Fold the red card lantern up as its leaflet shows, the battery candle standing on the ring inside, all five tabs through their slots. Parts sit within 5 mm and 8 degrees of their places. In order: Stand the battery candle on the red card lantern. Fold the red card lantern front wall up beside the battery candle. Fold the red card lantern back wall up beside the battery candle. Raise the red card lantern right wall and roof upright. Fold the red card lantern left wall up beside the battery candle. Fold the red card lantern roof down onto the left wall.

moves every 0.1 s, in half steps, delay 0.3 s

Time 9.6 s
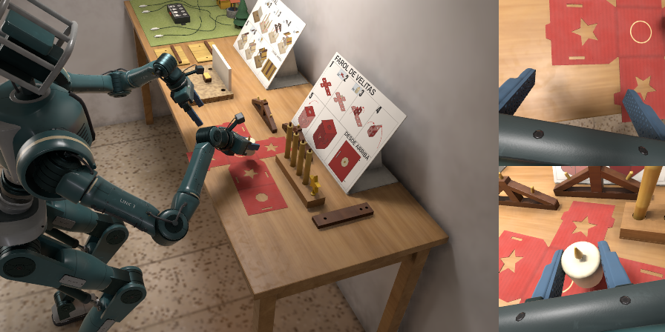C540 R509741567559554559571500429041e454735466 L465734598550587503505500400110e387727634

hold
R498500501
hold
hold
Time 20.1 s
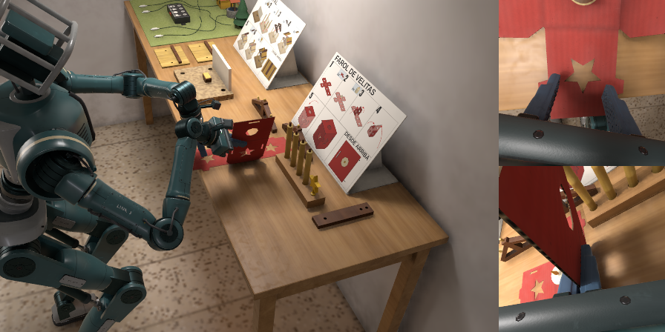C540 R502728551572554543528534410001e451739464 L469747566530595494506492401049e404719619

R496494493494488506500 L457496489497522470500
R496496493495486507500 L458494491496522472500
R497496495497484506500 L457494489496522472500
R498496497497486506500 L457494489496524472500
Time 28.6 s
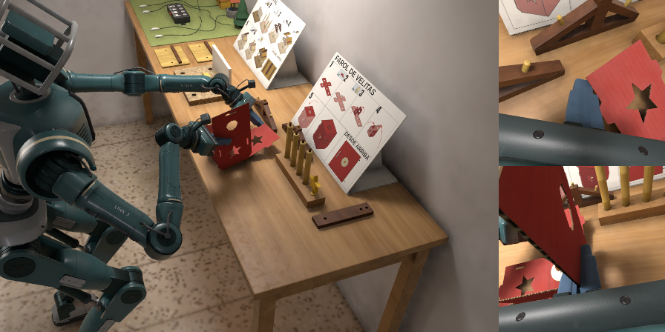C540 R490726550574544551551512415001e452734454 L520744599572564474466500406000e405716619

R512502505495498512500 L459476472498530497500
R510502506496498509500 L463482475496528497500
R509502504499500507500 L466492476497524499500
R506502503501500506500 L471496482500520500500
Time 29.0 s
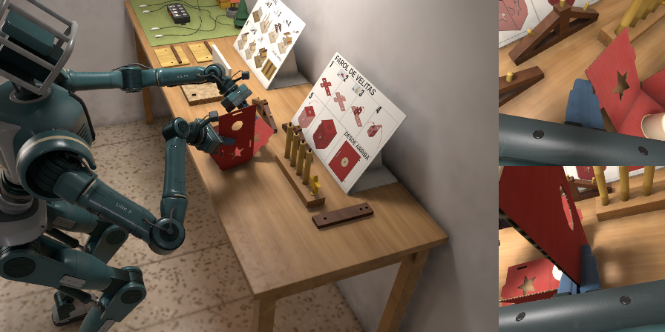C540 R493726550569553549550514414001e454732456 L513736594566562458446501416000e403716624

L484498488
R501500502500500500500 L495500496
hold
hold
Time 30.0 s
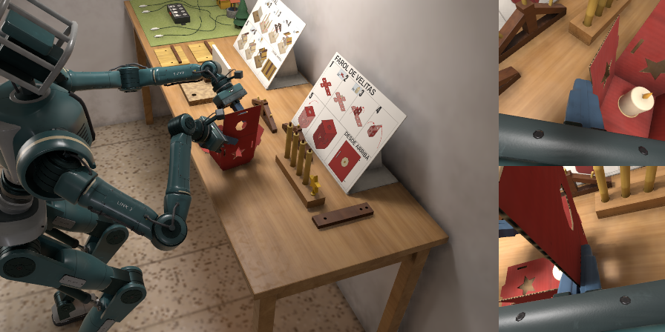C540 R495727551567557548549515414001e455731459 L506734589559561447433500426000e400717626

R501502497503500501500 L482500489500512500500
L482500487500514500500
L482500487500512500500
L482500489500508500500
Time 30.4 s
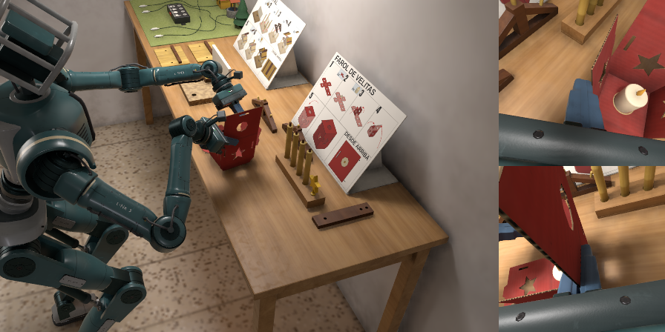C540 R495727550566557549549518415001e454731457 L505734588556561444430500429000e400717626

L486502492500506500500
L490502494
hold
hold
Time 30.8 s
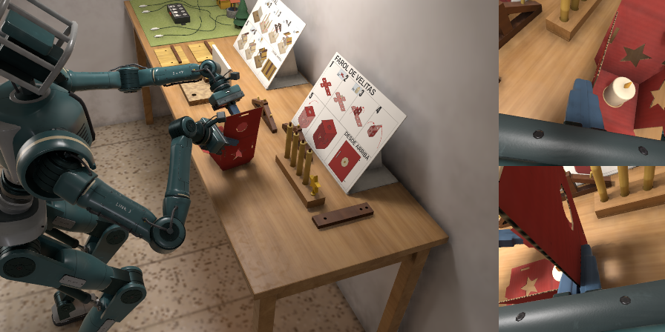C540 R495727550566556550549518415001e454731457 L500734585551561439423500436000e399718627

L500500500
hold
hold
R499500503498500501500
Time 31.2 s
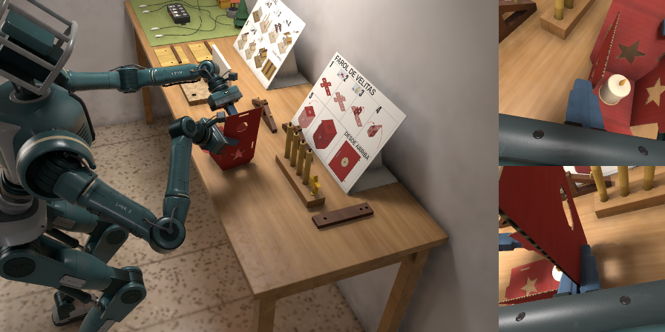C540 R495727550566556550549518415001e454731457 L499734584550561439422500437000e399718627

R497500506495500498500
R494500510491498496500
R492498514487498493500
R493498516487500493500
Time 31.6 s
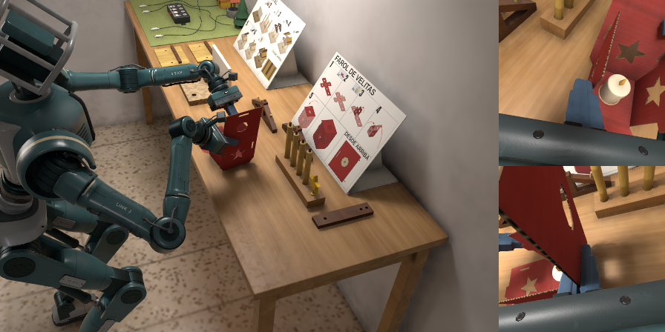C540 R496727550566556550549518415001e454731457 L499734584550561439422500437000e399718627

R493500516487500493500
R493500513488500495500
R494500510491500496500
hold
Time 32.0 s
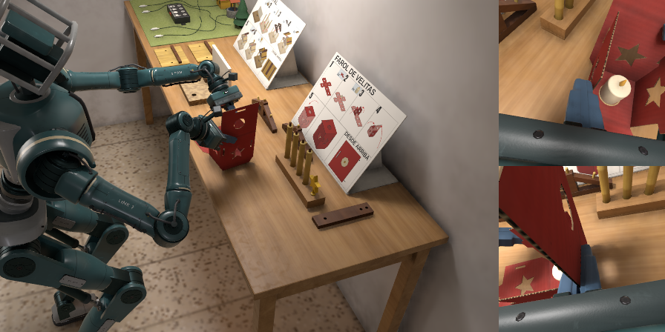C540 R494727553568557545550508414001e456730462 L499734584550561439422500437000e399718627

hold
R500500500500500500500
hold
hold
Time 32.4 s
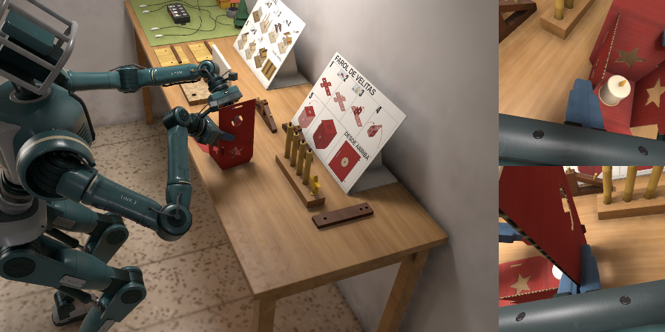C540 R493727555571558541550501413001e457729465 L499734584550561439422500437000e399718627

L491494517500498500500
L479488532497496499500
R501500497501500502500 L463482537496490497500
R503500494505500504500 L451482532496484497500
R504500491507500505500 L442486523498478497500
R506500490510500506500 L438492516498472497500
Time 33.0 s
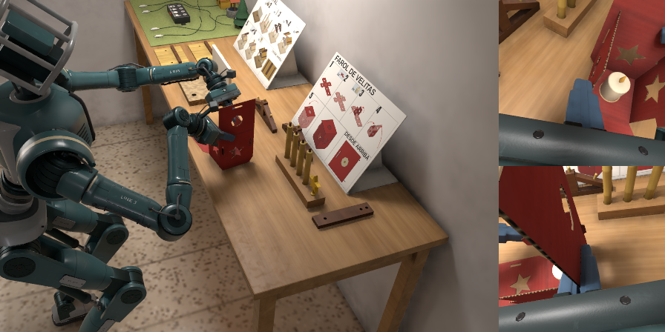C540 R493727555571558541550501413001e457729465 L497733586550561439423500436000e396719630

R508502489511500508500 L435502507499470498500
R507502487513500507500 L433508499498468501500
R507502487512500505500 L434512493498466501500
R506502490510500506500 L434516493501466502500
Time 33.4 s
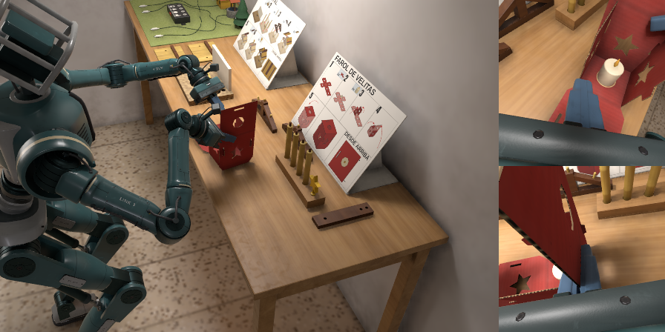C540 R493727554569558544550505414001e456729462 L487730592560558445432500426000e382722641

R505502493507500505500 L435516495501466502500
R503502494505500504500 L435518498498466501500
L440524499498466501500
L446532502500466500500
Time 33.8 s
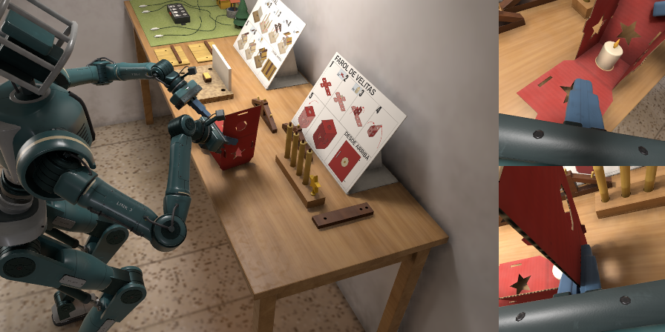C540 R495727551566557549550516415001e454731458 L470732592573558464456500410000e368723648

L457540506500470500500
L469550506501474502500
L482556508501480502500
L492556507500486500500
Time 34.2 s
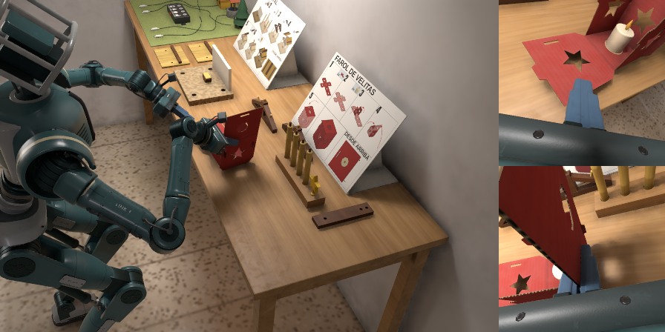C540 R496727550565557551549519415001e454731456 L457737592580557483480500402000e359727649

L500544504
L509530504
L521514509
L526504510
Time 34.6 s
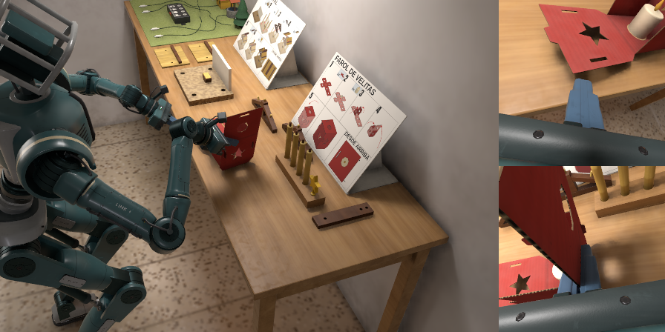C540 R496727550565557551549519415001e454731456 L453747593582558495494500400000e354734646

L522490506
L513478499500502500500
R499500503497500499500 L513468495500512500500
R498500505496500497500 L517462493500522500500
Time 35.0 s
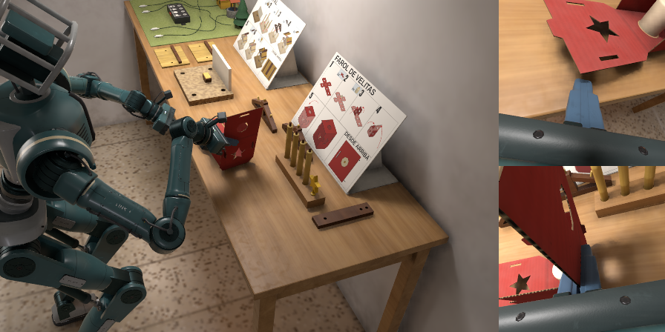C540 R496727550565557551549519415001e454731456 L455752595582557496495500400000e355736645

R495500507494500497500 L520456491500528500500
R494498510491500496500 L524454486500530500500
R491498512488498495500 L533456486500530500500
R492498514487498493500 L541462484500530500500
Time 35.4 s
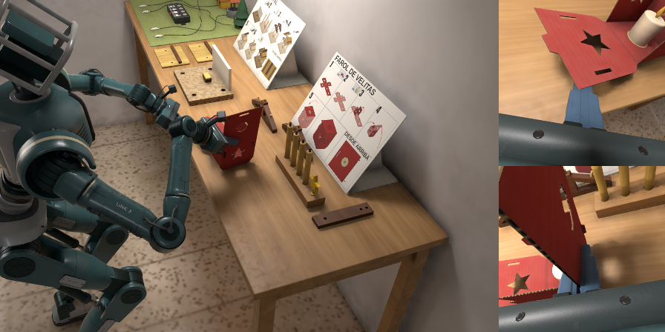C540 R495727551566557550549517415001e454731457 L459746594581557489487500401000e358732647

R491498512488496495500 L547464481499528498500
R493500508491496496500 L547470478497528499500
R497500506494498497500 L546476476498530501500
R498500505 L542484477500530500500
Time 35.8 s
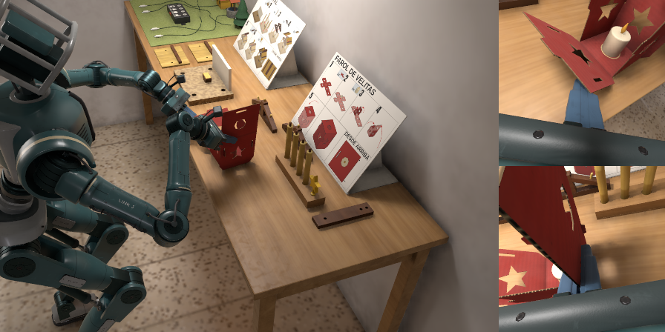C540 R494727553569557544549508413001e456730462 L466737591577558472465500406000e364726648

L536488478499530498500
L530492481499530498500
L523494480500528500500
L516496480500526500500
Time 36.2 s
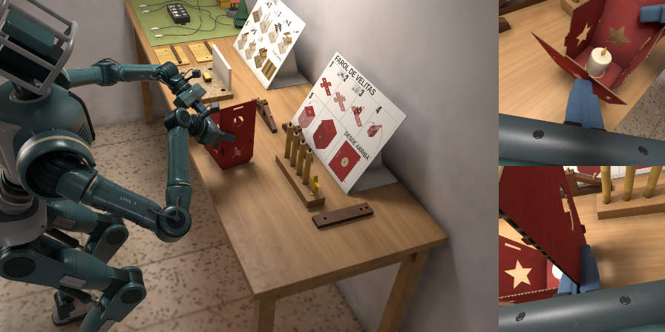C540 R493727554570558542550503413001e457729465 L476732586568558456446499416000e375722645

L511498482501516497500
L508500486
L507500487500500500500
L508500489
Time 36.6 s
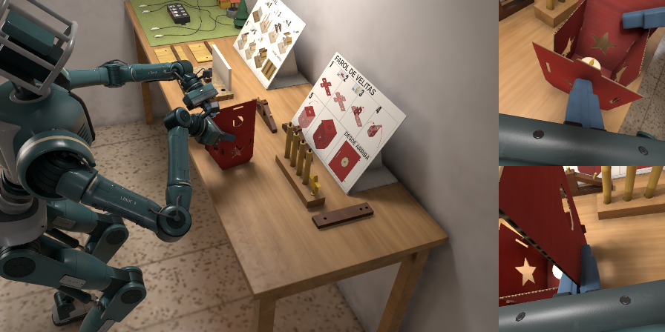C540 R493727555570558542550503413001e457729465 L481730582557558442429499429000e383722641

hold
L501500497
hold
hold
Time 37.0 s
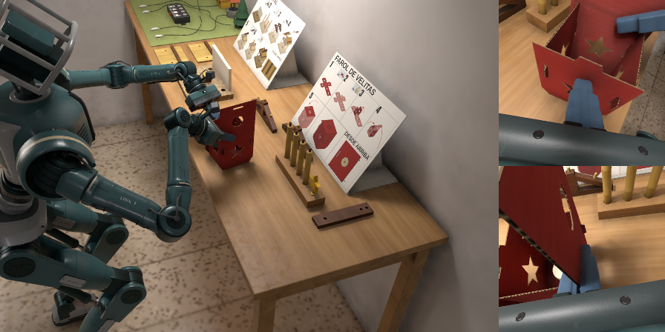C540 R493727555570558542550503414001e457729464 L483730579556557441428500431000e385722639

R500500500500500500539
hold
hold
hold
hold
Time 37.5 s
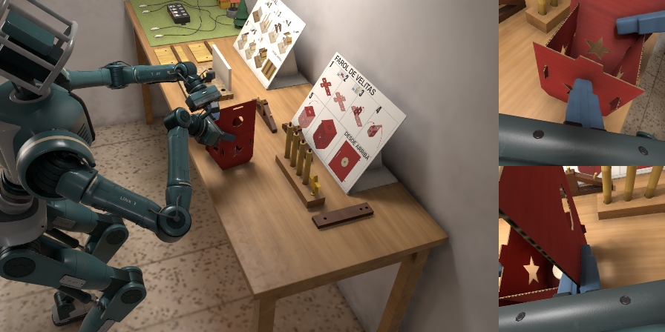C540 R493727555570558543550503414004e457729464 L483730579557557441428500431000e385722639

hold
hold
hold
hold
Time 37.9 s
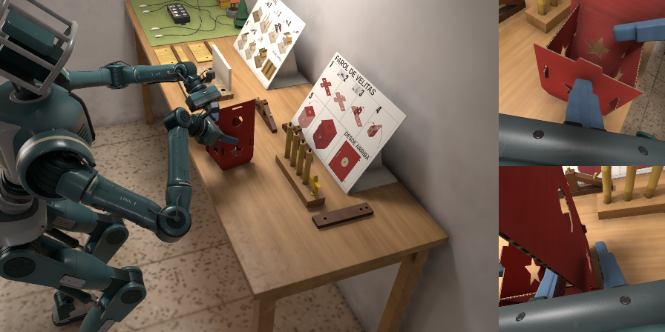C540 R493727555570558542550503414040e457729464 L483730579557557441428500431000e385722639

R500498500
R498478501499500498500
R494444501
R493422504497500499500
R496416509e527434528
R500416516497500499500e527420528
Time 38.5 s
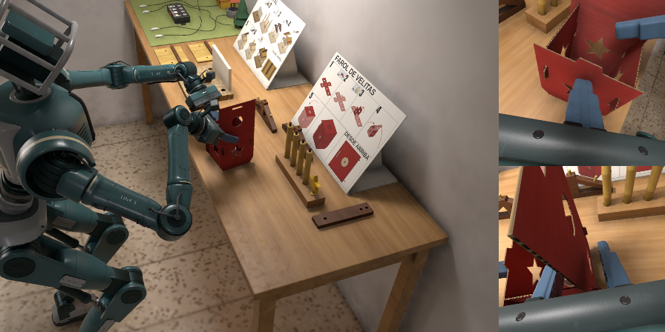C540 R493725555570558542550502414040e457728465 L483730579557557441428500431000e385722639

R503416521e523416529
R501438527e515434526 Le502490503
R497474527e506466527
R491498525
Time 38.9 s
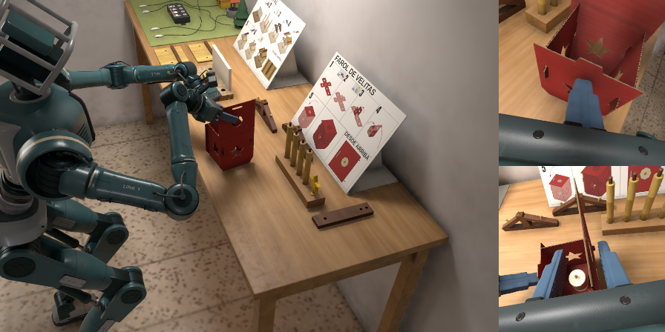C540 R492707557570558541550500414040e463715471 L483730579557557441428500431000e385722639

R486506528e500494525
R482512533e501484522
R481516536e501484522
R480522534e499496526
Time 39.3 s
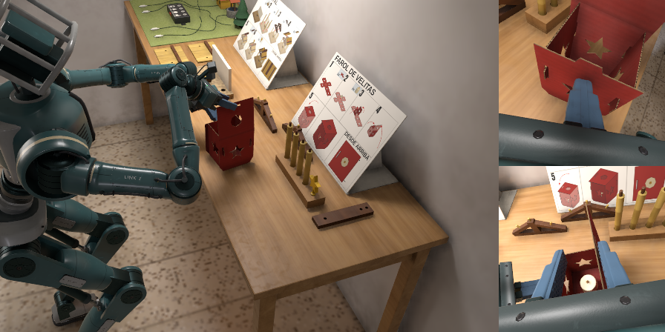C540 R491700563570558541550500414040e465707477 L483730579557557441428500431000e385720639

R480528534e498502524
R482532533e498496517
R484536529e499494514 L500502500
R486538524 L492498507
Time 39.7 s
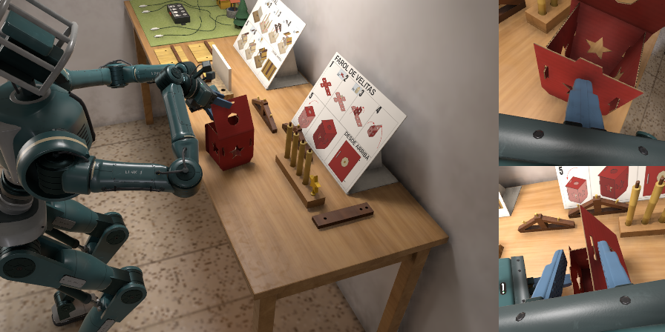C540 R488703570571558541550500414040e465704482 L483730579557557441428500431000e385721639

R488538520 L478488517
R491538517 L465478524
R493538513 L461478524
R497534506 L463480523
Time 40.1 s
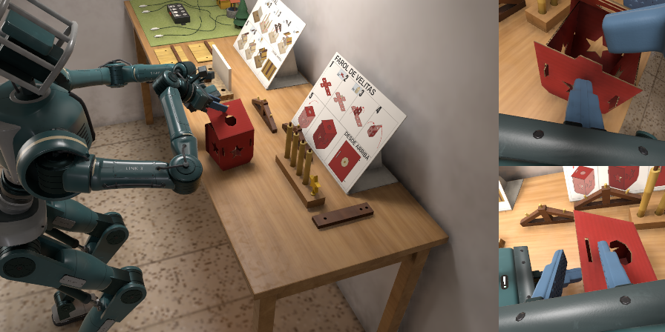C540 R484712576571558541550500414040e464704485 L482730580556557441428500431000e385721640

R497528504 L464480525
R498524501 L464480525
R500520500 L462480526
R500514500 L471484518
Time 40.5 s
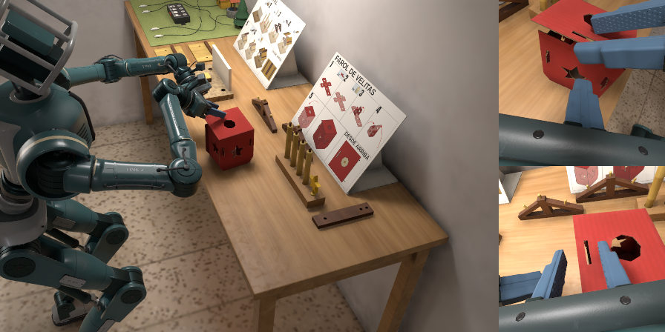C540 R482719579570558541550500414040e463709487 L474725585557557441428500431000e378719645

R500506500 L487494510
hold
hold
L500500500
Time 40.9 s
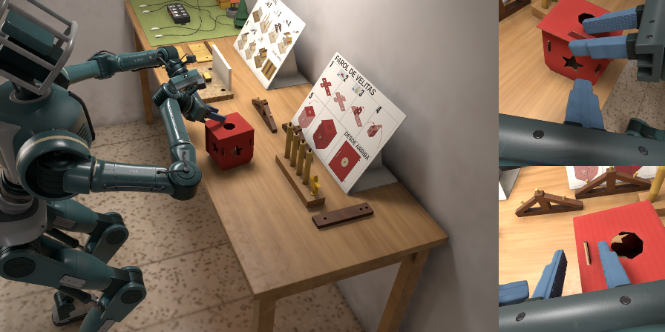C540 R482722579571558541550500414040e463711486 L467721589557557441428500431000e371717649

R501492497 L489492497500502500540
R500474491500498500500 L471478493500502500540
R498458476500492500540 L457468492500500500540
R495456459500486500540 L451464491500500500540
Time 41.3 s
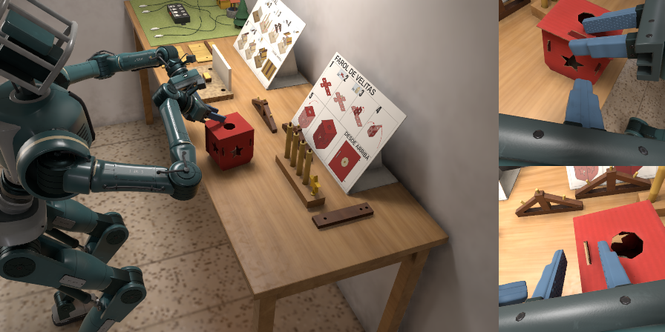C540 R482722579570558541550500414040e463711486 L467722590556557441428500431000e371717649

R497458445500480500540 L453464490500500500540
R496460431500474500540 L453464490500500500540
R494462423500472500540 L463474491501500502540
R494464419500470500539 L482488496501500502540
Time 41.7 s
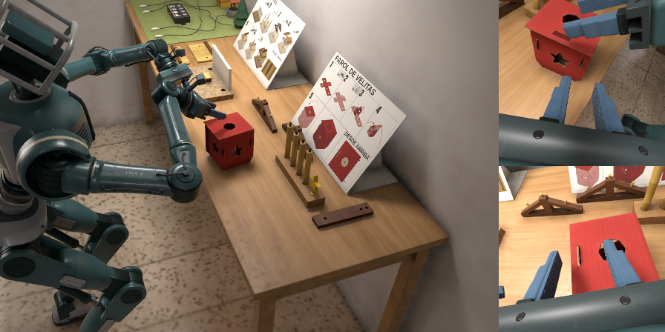C540 R482714572567558546557500418058e464708481 L457715588556557440427500431032e366715651

R494472437500476500500 L497498499500500500540
R497486470 L500500500500500500540
L501502502500502500537
hold
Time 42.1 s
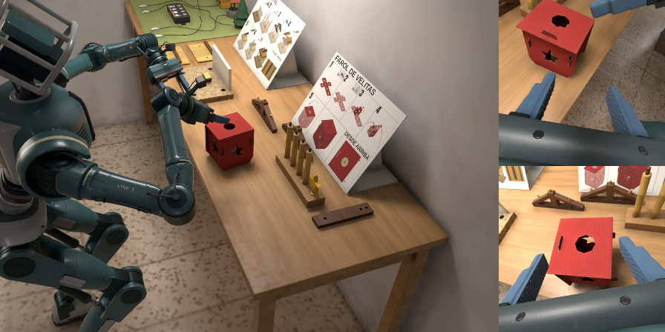C540 R481706556556557560573500431094e463706459 L451710586556558441428500431068e362712653

L500500500500500500500
hold
L500500500
hold
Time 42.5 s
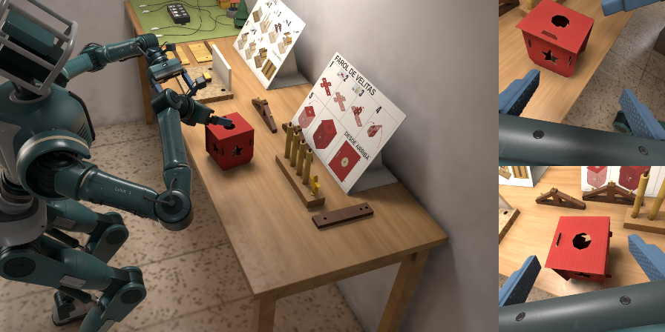C540 R480705554555557561574500433110e461705453 L451710587556558440427500431104e362712653

hold
hold
hold
hold
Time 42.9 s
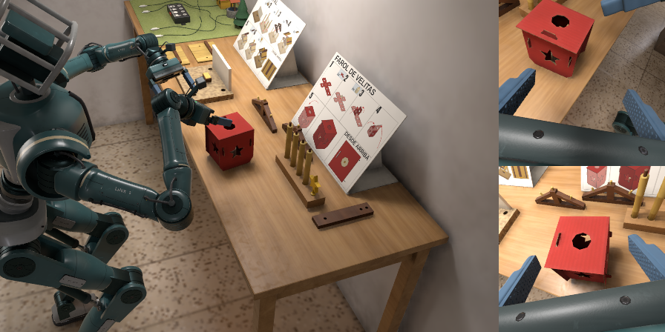C540 R480705554555557561574500433110e461705453 L451710587556558441427500431110e362712653

hold
hold
hold
hold
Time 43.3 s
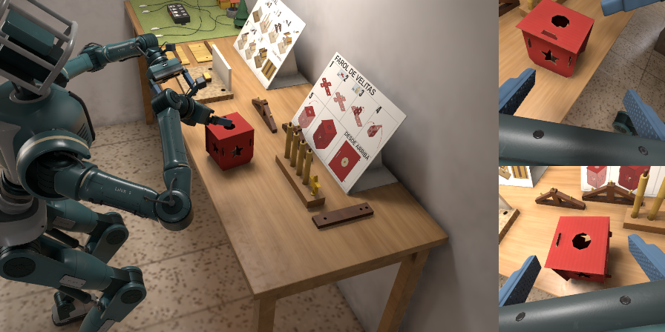C540 R480705554555557561574500433110e461705453 L451710586556558441427500431110e362712653

done
